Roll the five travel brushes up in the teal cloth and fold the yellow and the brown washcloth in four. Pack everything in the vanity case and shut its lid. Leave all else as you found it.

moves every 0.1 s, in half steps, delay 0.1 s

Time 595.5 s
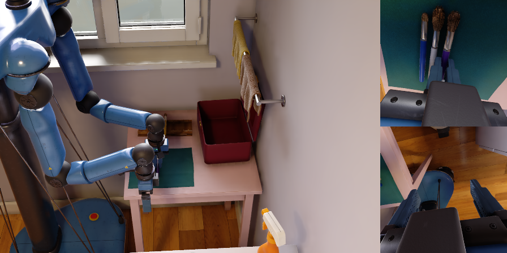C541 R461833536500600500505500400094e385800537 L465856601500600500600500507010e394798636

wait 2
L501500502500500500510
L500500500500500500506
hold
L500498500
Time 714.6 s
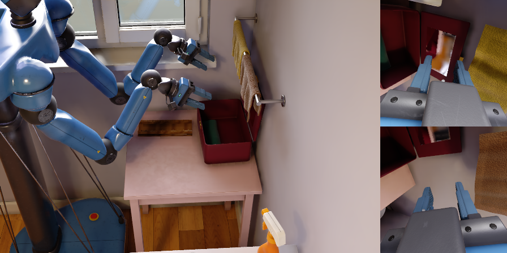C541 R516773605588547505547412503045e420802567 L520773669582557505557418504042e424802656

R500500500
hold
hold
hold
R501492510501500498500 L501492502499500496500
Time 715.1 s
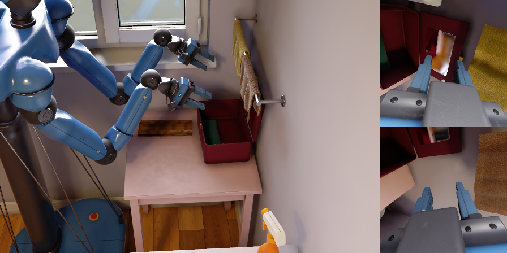C541 R516773605588547505547412503045e420802567 L520773669582557505557418504042e423802655

R502480524500500494500 L503480503500500492503
R507464542501498487500 L506464509502500483500
R513452557501498481500 L509450512502500477500
R519444563503500479500 L514444513501500473500
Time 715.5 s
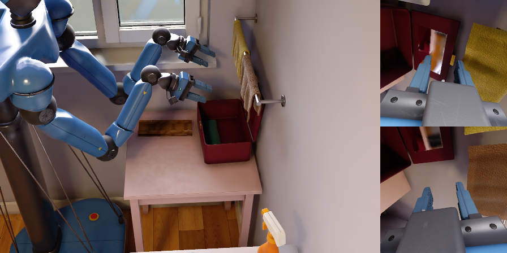C541 R517767612591540506540408502045e421800570 L521767670587549506549413503045e423802656

R523440562502500477500 L518440514501500471500
R528438557500500477500 L520440513502500470500
R530440552500500477500 L522440511502502470500
R534438549502500475500 L523438510502502470500
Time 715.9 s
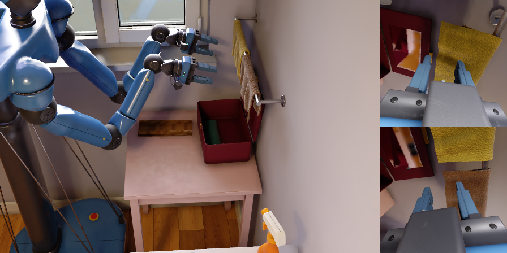C541 R523754625597524506524403502045e424794579 L525754673595529506529404502045e424801658

R537438544503500474500 L524438512502500468500
R540438541503498474500 L527438509502500468500
R542442534502498475500 L529442509502500470500
R535456524501500479500 L522456506502500477500
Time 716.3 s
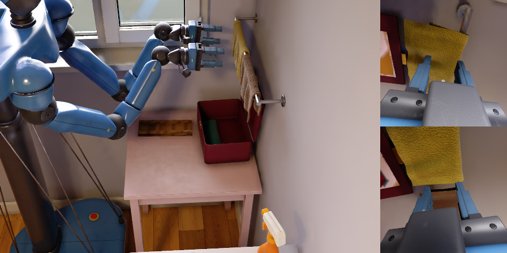C541 R532740635600505506505400500045e428787585 L531740676600507505507400500045e425800659

R522474513501500487500 L514474505500498485500
R510488506 L504486501500498492500
L499494498
R498498499499500498500
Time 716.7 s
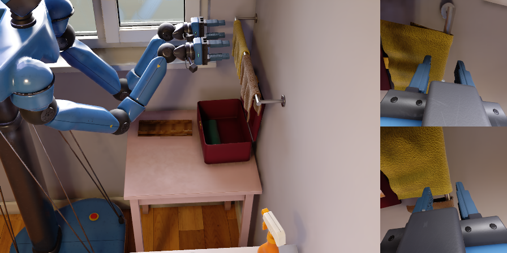C541 R536735638600497506497400500045e431783587 L534735676600497506497400500045e427799659

hold
hold
R504498499501500502500 L504498501499500502500
R508494500500500506500 L508496500500500506500
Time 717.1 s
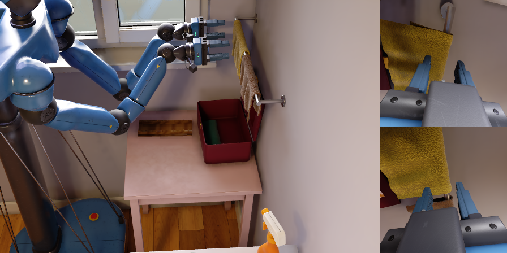C541 R536735638600497506497400500045e431783587 L534735676600497506497400500045e427799659

R513492501499500511500 L513492501501502510500
R518492499500500515500 L517492502500502515500
R521492501500500516500 L521492501498500517500
R521496503499500519500 L523496500498500517500
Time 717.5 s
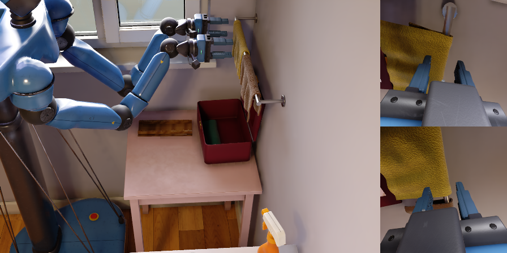C541 R540734638600505506505400500045e434779589 L537734677600506505506400500045e431795661

R521498503499500519500 L523498502498500517500
R523498500498500517500 L521500503500500516500
R523502500499500511500 L521500501501500512500
R523504500499500504495 L523502500499500504494
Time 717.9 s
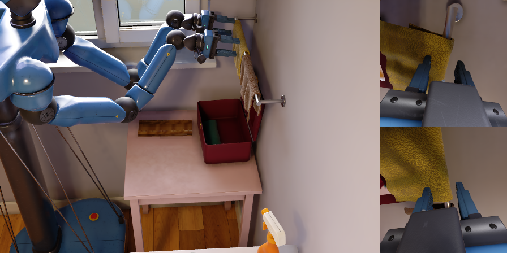C541 R545733638598518506518402501045e439771591 L542734677598518505518402501045e439788662

R523504502 L523504500
R523502502502500499489 L523504502500500500489
R521504503 L523504502
R519506501500500500487 L521504501500500500487
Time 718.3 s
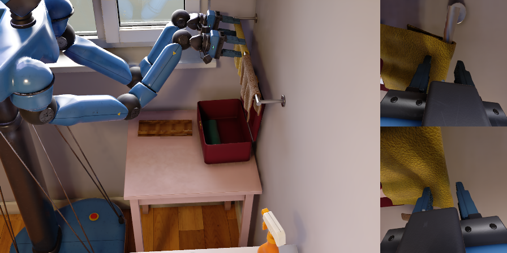C541 R550735638598519506519402501045e442767591 L548735677598519505519402501037e441786662

R515504500 L515504500
R510502499 L508502500
hold
hold
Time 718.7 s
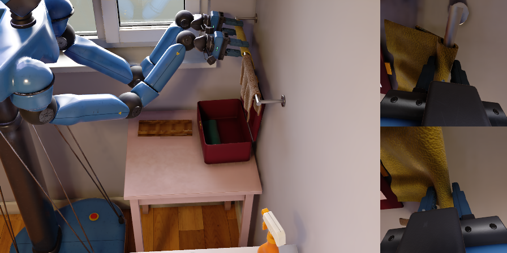C541 R553736638598519506519402501032e443766590 L551736677598519505519402501032e442785662

hold
hold
hold
hold
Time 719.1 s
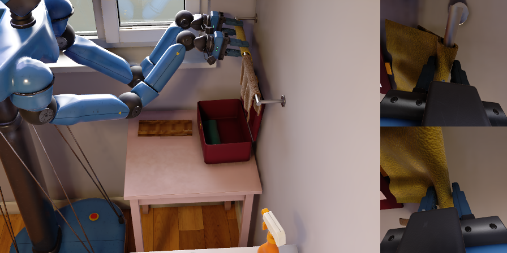C541 R553735639598519506519402501032e443766590 L551736677598519505519402501032e442785662

R500498500500500500486 L500498500500500500486
hold
hold
hold
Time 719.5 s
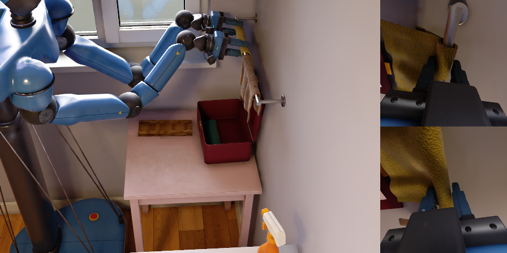C541 R553735639598519506519402501027e444765590 L551735677598519505519402501031e443785662

hold
hold
hold
hold
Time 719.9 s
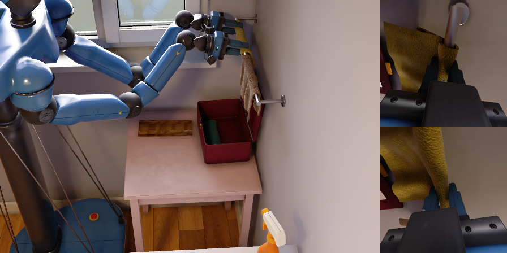C541 R553735639598519506519402501022e444765590 L551736677598520505520402501022e442785662

hold
hold
L499494498
hold
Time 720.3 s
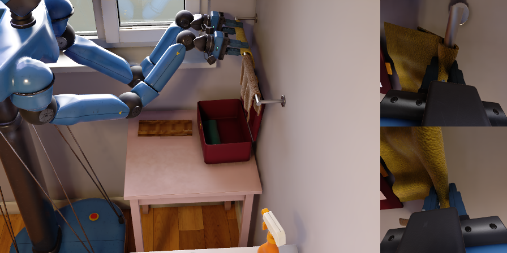C541 R553735639598519506519402501022e444765590 L551736677598520505520402501022e442785662

hold
hold
hold
hold
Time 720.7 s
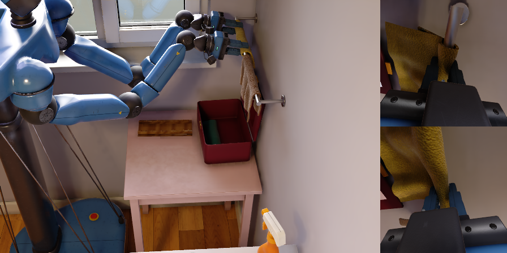C541 R553735639598519506519402501022e444766590 L551736677598520505520402501022e443785662

hold
hold
hold
hold
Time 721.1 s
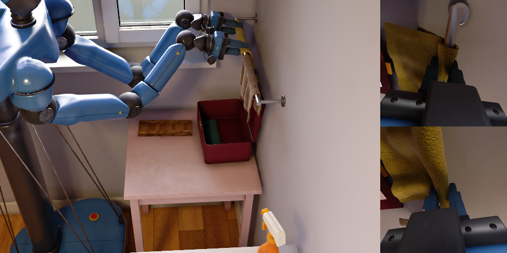C541 R553735639598519506519402501022e443766590 L551736677598520505520402501022e443785662

hold
hold
hold
hold
R496498499 L498492499
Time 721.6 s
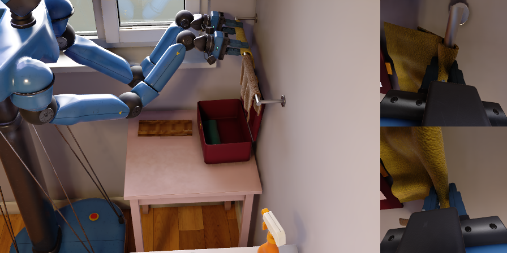C541 R553735639598519506519402501022e443766590 L551736677598520505520402501022e443785662

R494498500500500500505 L494492500499500498505
R491498498 L491492498
R489498499500500500492 L489492499501500498492
R487496499500500500504 L487490497
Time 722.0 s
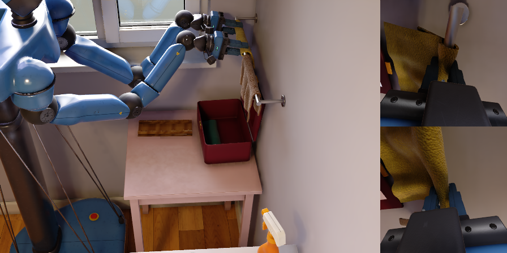C541 R553735639598519506519402501021e443766590 L550736677598520505520402502021e442785662

R483496498500500500490 L485490498500500500490
R481496499 L485490498
R481496497 L481490497
R481496497 L479488497
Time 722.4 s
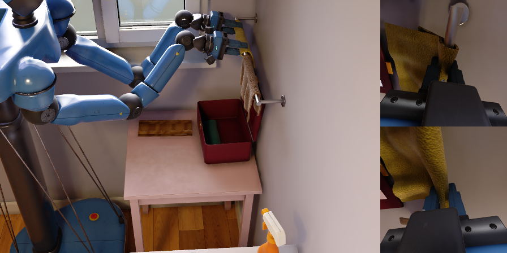C541 R552735639598519506519402501021e443767591 L550736677598520505520402501021e442785662

R479494497 L479488497
R477494498 L477488498
R475494498 L477488498
R475494498 L475488498
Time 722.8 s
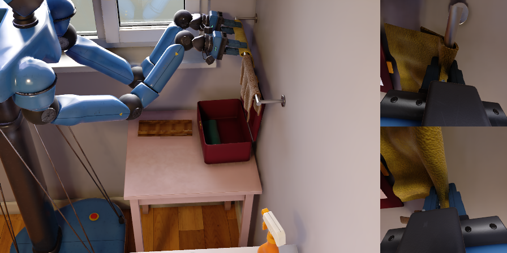C541 R551735638598519506519402501021e442767591 L549736677598520505520402501021e442785662

R475494498 L474488497
R473494499 L475488498
R473494499 L477488498
R475494498 L479488497
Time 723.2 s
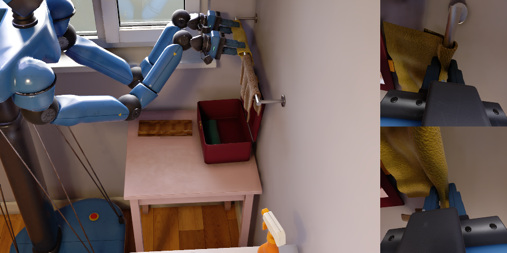C541 R549735638598519506519402501019e442768591 L546735677598520505520402501018e441786662

R491498498500500500494 L492494500499500498493
R502502499501500502494 L502508501500500500494
R502504499501500502494 L502508499500500500494
R496500499 L496502499
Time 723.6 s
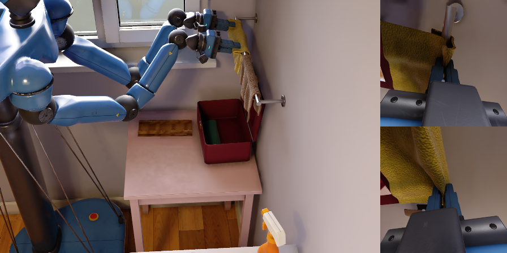C541 R546734638598520506520402501011e440769591 L544734677598519505519402501008e440786662

R489494499499500498495 L489496499
hold
hold
hold
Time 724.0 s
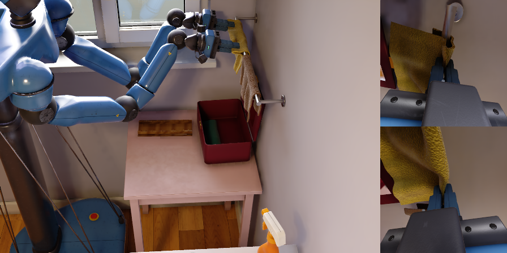C541 R545734638598519506519402501008e440770591 L542733677598519505519402501008e440787662

hold
R500500500
hold
hold
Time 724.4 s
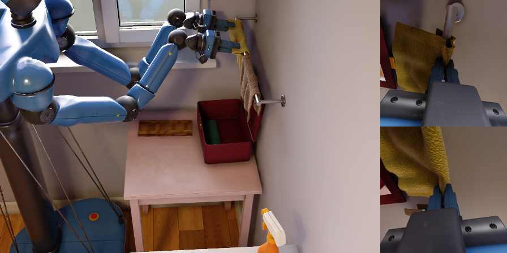C541 R545734638598519506519402501008e440770591 L543734677598519505519402501008e440787662

hold
L500500500
L500502500
hold
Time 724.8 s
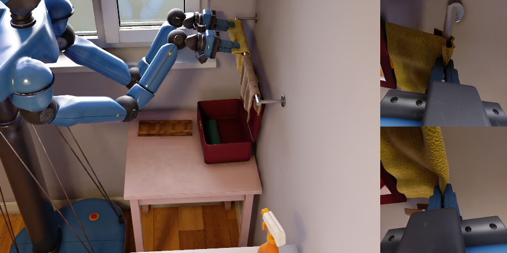C541 R545734638598519506519402501008e440770591 L543734677598519505519402501008e440787662

hold
hold
hold
L500500500
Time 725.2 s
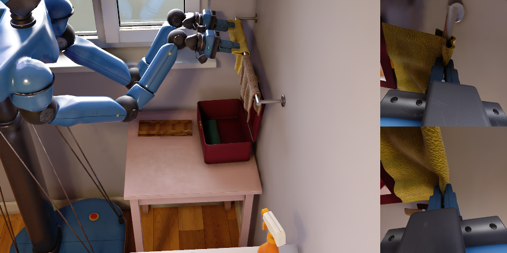C541 R545734638598519506519402501008e440770591 L543734677598519505519402501008e440787662

hold
hold
hold
hold
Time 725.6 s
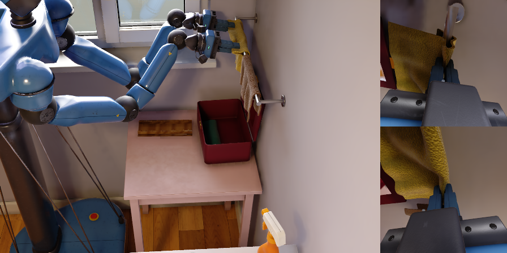C541 R545734638598519506519402501008e440770591 L543734677598519505519402501008e440787662

hold
hold
hold
hold
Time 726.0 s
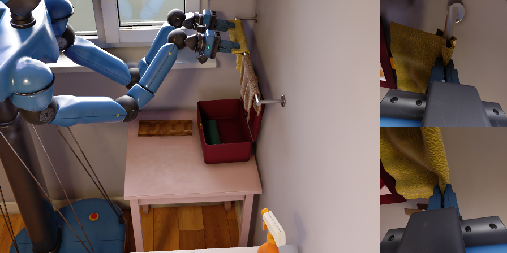C541 R545734638598519506519402501008e440770591 L543734677598519505519402501008e440787662

hold
hold
R489496499 L489496499
R477492498 L477492498
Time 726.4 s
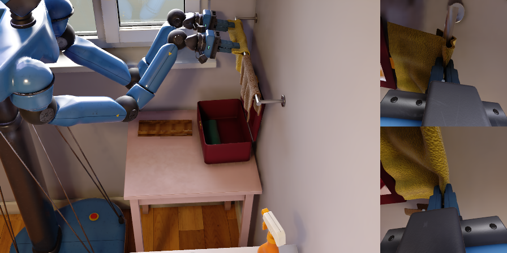C541 R545734638598519506519402501008e440770591 L543734677598519505519402501008e440787662

R457488495 L457488495500498500500
R440486491 L440486491
R430488488499500502500 L430490488501500502500
R428494486499500504500 L427494484501500504500
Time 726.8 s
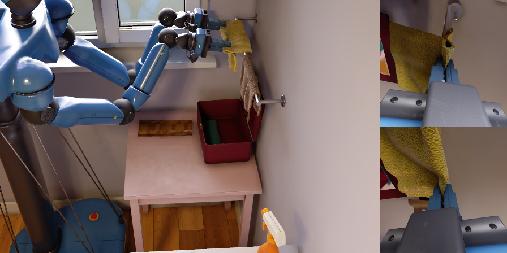C541 R534732637598519506519402501008e436774591 L532732675598519506519402502008e438790662

R430502479500500506500 L428502480502500506500
R433508474500500506500 L433508474500500508500
R444516469499502511500 L445516471499500511500
R456524468499502513500 L456524468499500513500
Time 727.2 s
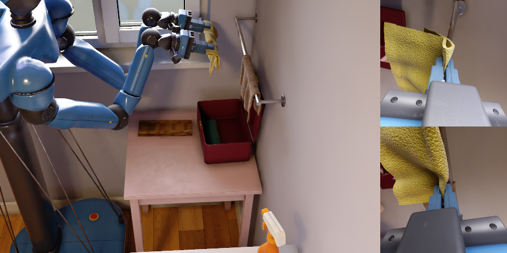C541 R519732632597524507524403502008e430780591 L517732671597524506524403501008e434793661

R466536466500500515500 L465538464500500515500
R471552462498500517500 L473552462498500517500
R477564459498502517500 L477564459498500517500
R478572458500502516500 L478572458500500516500
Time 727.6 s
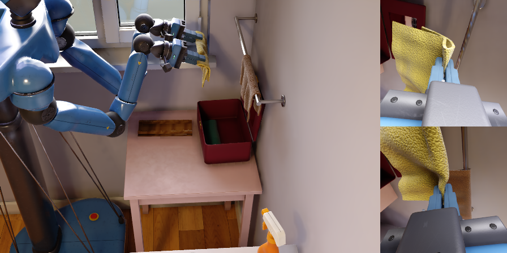C541 R512742624594535506535406502008e427786588 L510742663594534506534406502007e431797656

R478572458498500515500 L479572460500500516500
R481570460498500515500 L481570461498500517500
R483568461500500515500 L481568461498500515500
R484566465500500515500 L483566461499500513500
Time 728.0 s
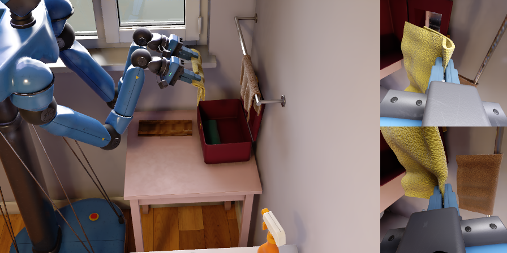C541 R507758615589545506545411503008e422795579 L505758654589546506545411503007e422803649

R484562465499500513500 L484564463499500513500
R484562463499500511500 L484562463499500513500
R484564463499500511500 L484564465499500513500
R486564462499500513500 L486564464499500513500
